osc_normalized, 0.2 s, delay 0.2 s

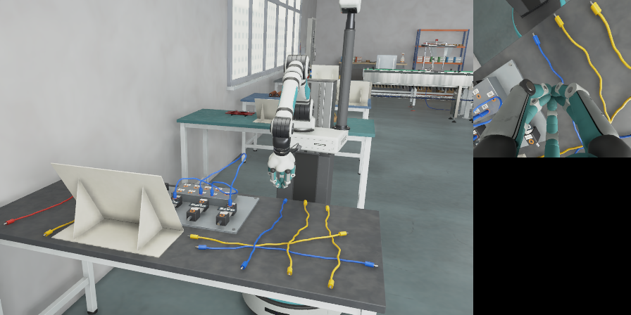R 611 92 963, -32 -8 -95, 92 22 -33, 8, tips 0 -15 146, 9 -4 145, 7 9 146, -6 8 146, -9 -4 145. Base. Camera 1997 541 1499, -87 -40 -29, -42 91 1

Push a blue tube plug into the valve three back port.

[-0.054, -0.005, -0.230, 0.000, 0.000, 0.000, 0.99, 0.000, 0.000, 0.000, 0.000, 0.000, 0.000, 0.000, 0.000, 0.000, 0.000, 0.000, 0.000, 0.000, 0.000, 0.000, 0.000, 0.000, 0.000]
